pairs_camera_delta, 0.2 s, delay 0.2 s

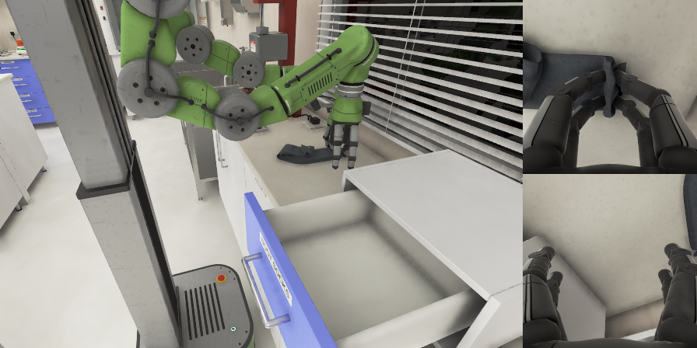R 214 -62 741, 2 85 52, 16 -52 84, 126, tips 19 -74 147, 18 74 147, -18 74 146, -18 -74 146. L 275 -94 998, 2 85 53, 96 -17 24, 4, tips 18 10 148, 18 -10 148, -18 -10 148, -18 9 149. Base. Camera 1367, -2 -85 -52

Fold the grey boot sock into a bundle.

R: position x=+1 y=+0 z=+0 grip=-1 thumb thumb_x=+0 thumb_y=+1 thumb_z=+0 index index_x=+0 index_y=+0 index_z=+0 middle middle_x=+0 middle_y=+0 middle_z=+0 ring ring_x=+0 ring_y=+0 ring_z=+0 | L: position x=-37 y=-20 z=-24 rotation rx=-0.1 ry=+5.6 rz=+3.6 grip=-4 thumb thumb_x=+0 thumb_y=-39 thumb_z=-27 index index_x=+0 index_y=+47 index_z=-38 middle middle_x=+0 middle_y=+45 middle_z=-37 ring ring_x=+0 ring_y=-48 ring_z=-41 | base forward=+0 left=+0 turn_left=+0.0
